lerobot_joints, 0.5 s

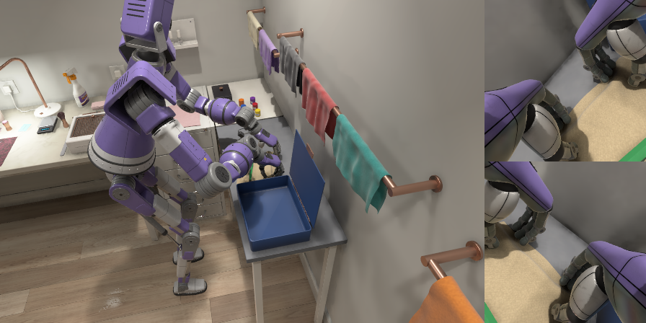R joints 58 33 -75 98 8 -62 70, 465 -72 735, 0 1 -100, 100 10 0, 31, tips 15 24 124, 21 69 125, 4 70 125, -12 69 122. L joints 40 20 -42 92 15 -56 19, 483 47 735, 0 0 -100, -91 41 0, 30, tips 15 -24 124, 21 -69 125, 4 -68 125, -12 -69 122. Torso joints 459. Base. Camera 232 -1137 1757, 8 75 -65, 99 -16 -6
{"right_j1.pos": 57.8, "right_j2.pos": 33.0, "right_j3.pos": -75.3, "right_j4.pos": 98.1, "right_j5.pos": 7.9, "right_j6.pos": -62.3, "right_j7.pos": 70.1, "right_grip.pos": 32, "right_thumb_x.pos": 15.1, "right_thumb_y.pos": 23.8, "right_thumb_z.pos": 124.2, "right_index_x.pos": 20.7, "right_index_y.pos": 69.1, "right_index_z.pos": 125.4, "right_middle_x.pos": 4.2, "right_middle_y.pos": 69.7, "right_middle_z.pos": 125.0, "right_ring_x.pos": -12.4, "right_ring_y.pos": 69.2, "right_ring_z.pos": 121.7, "left_j1.pos": 39.9, "left_j2.pos": 20.1, "left_j3.pos": -42.2, "left_j4.pos": 92.1, "left_j5.pos": 15.3, "left_j6.pos": -56.3, "left_j7.pos": 18.8, "left_grip.pos": 31, "left_thumb_x.pos": 15.1, "left_thumb_y.pos": -24.1, "left_thumb_z.pos": 124.1, "left_index_x.pos": 21.3, "left_index_y.pos": -69.2, "left_index_z.pos": 125.1, "left_middle_x.pos": 4.1, "left_middle_y.pos": -68.1, "left_middle_z.pos": 125.1, "left_ring_x.pos": -12.4, "left_ring_y.pos": -68.8, "left_ring_z.pos": 121.6, "t1.pos": 459.4, "forward.pos": 0.0, "left.pos": 0.0, "turn_left.pos": 0.0}

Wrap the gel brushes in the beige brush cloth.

{"right_j1.pos": 57.8, "right_j2.pos": 32.9, "right_j3.pos": -75.4, "right_j4.pos": 97.9, "right_j5.pos": 8.1, "right_j6.pos": -62.3, "right_j7.pos": 70.0, "right_grip.pos": 16, "right_thumb_x.pos": 15.2, "right_thumb_y.pos": 31.1, "right_thumb_z.pos": 124.4, "right_index_x.pos": 20.9, "right_index_y.pos": 59.5, "right_index_z.pos": 125.5, "right_middle_x.pos": 4.2, "right_middle_y.pos": 61.7, "right_middle_z.pos": 125.0, "right_ring_x.pos": -12.4, "right_ring_y.pos": 59.1, "right_ring_z.pos": 121.7, "left_j1.pos": 40.0, "left_j2.pos": 20.0, "left_j3.pos": -42.3, "left_j4.pos": 91.8, "left_j5.pos": 15.4, "left_j6.pos": -56.2, "left_j7.pos": 18.7, "left_grip.pos": 15, "left_thumb_x.pos": 15.1, "left_thumb_y.pos": -30.9, "left_thumb_z.pos": 124.3, "left_index_x.pos": 21.4, "left_index_y.pos": -61.5, "left_index_z.pos": 125.2, "left_middle_x.pos": 4.2, "left_middle_y.pos": -58.4, "left_middle_z.pos": 125.1, "left_ring_x.pos": -12.4, "left_ring_y.pos": -58.7, "left_ring_z.pos": 121.6, "t1.pos": 459.3, "forward.pos": 0.0, "left.pos": -0.1, "turn_left.pos": 0.0}
